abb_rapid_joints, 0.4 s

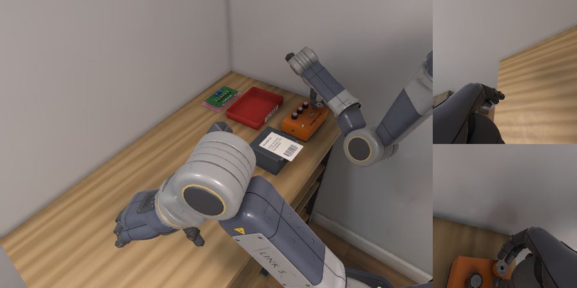R joints 7 23 41 86 -53 -101 82, 290 -517 76, 0 0 -100, -76 -65 0, 26, tips 15 26 125, 24 67 125, 6 67 125, -10 40 66, -22 39 60. L joints -4 42 -3 99 -2 -104 6, 552 154 277, 0 0 -100, -100 0 0, 96, tips 15 12 123, 21 -106 124, 4 -106 125, -13 -107 122, -28 -104 102. Torso joints 698. Base. Camera 375 325 697, 26 -66 -71, -96 -28 -9
T_ROB_R: MoveAbsJ [7.0,22.7,41.3,86.3,-53.0,-100.7,81.9], vmax, fine, tool0;
T_ROB_R: g_MoveTo 26.0;
T_ROB_R: Set_thumb [14.7,26.2,124.7];
T_ROB_R: Set_index [24.0,66.9,125.1];
T_ROB_R: Set_middle [6.2,67.5,125.4];
T_ROB_R: Set_ring [-9.9,39.9,65.8];
T_ROB_R: Set_little [-21.7,39.0,59.5];
T_ROB_L: MoveAbsJ [-3.8,41.5,-3.4,99.1,-2.1,-103.8,6.0], vmax, fine, tool0;
T_ROB_L: g_MoveTo 96.0;
T_ROB_L: Set_thumb [15.0,12.0,123.1];
T_ROB_L: Set_index [21.1,-105.7,124.2];
T_ROB_L: Set_middle [4.0,-106.2,125.3];
T_ROB_L: Set_ring [-12.6,-106.9,121.5];
T_ROB_L: Set_little [-28.2,-104.4,102.2];
Set_torso [697.9];
Set_base [0.0,0.0,0.0];

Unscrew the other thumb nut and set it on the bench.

T_ROB_R: MoveAbsJ [6.5,21.3,41.0,87.5,-51.9,-99.5,79.8], vmax, fine, tool0;
T_ROB_R: g_MoveTo 4.2;
T_ROB_R: Set_thumb [15.7,37.0,122.8];
T_ROB_R: Set_index [23.0,62.6,124.7];
T_ROB_R: Set_middle [6.3,61.8,124.1];
T_ROB_R: Set_ring [-9.9,40.0,65.4];
T_ROB_R: Set_little [-21.2,39.0,58.6];
Set_base [-0.2,0.0,0.0];
